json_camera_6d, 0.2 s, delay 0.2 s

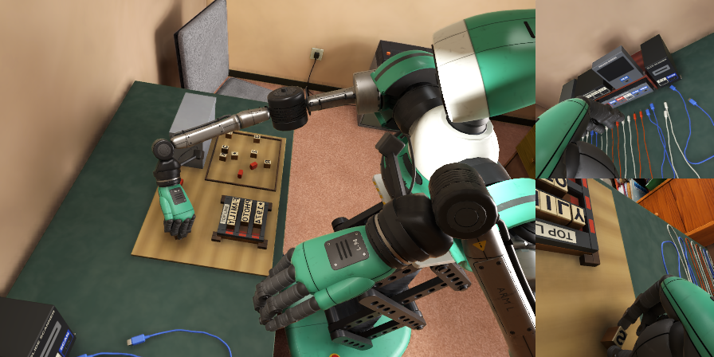R -237 136 1012, -32 74 59, 64 62 -45, 9, tips 15 29 125, 15 64 126, 6 43 74, -10 40 66, -21 39 59. L 50 143 492, -12 66 74, 98 -6 21, 96, tips 15 12 123, 21 -106 124, 4 -106 125, -13 -107 122, -28 -104 102. Base. Camera 902, 12 -66 -74
{"right": {"position": [-0.237, 0.136, 1.012], "rotation": [0.700, -0.236, 0.674, 0.641, 0.625, -0.446], "gripper": 0.009, "thumb": [0.015, 0.029, 0.125], "index": [0.015, 0.064, 0.126], "middle": [0.006, 0.043, 0.074], "ring": [-0.010, 0.040, 0.066], "little": [-0.021, 0.039, 0.059]}, "left": {"position": [0.050, 0.143, 0.492], "rotation": [-0.186, -0.748, 0.637, 0.975, -0.061, 0.212], "gripper": 0.096, "thumb": [0.015, 0.012, 0.123], "index": [0.021, -0.106, 0.124], "middle": [0.004, -0.106, 0.125], "ring": [-0.013, -0.107, 0.122], "little": [-0.028, -0.104, 0.102]}, "base": [0.000, 0.000, 0.000]}

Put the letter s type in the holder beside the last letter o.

{"right": {"position": [-0.214, 0.128, 1.005], "rotation": [0.615, -0.309, 0.725, 0.732, 0.567, -0.379], "gripper": 0.000, "thumb": [0.016, 0.040, 0.121], "index": [0.017, 0.051, 0.122], "middle": [0.006, 0.043, 0.071], "ring": [-0.010, 0.040, 0.063], "little": [-0.021, 0.039, 0.056]}, "left": {"position": [0.051, 0.143, 0.492], "rotation": [-0.186, -0.748, 0.637, 0.975, -0.061, 0.212], "gripper": 0.096, "thumb": [0.015, 0.012, 0.123], "index": [0.021, -0.106, 0.124], "middle": [0.004, -0.106, 0.125], "ring": [-0.013, -0.107, 0.122], "little": [-0.028, -0.104, 0.102]}, "base": [0.000, 0.000, 0.000]}
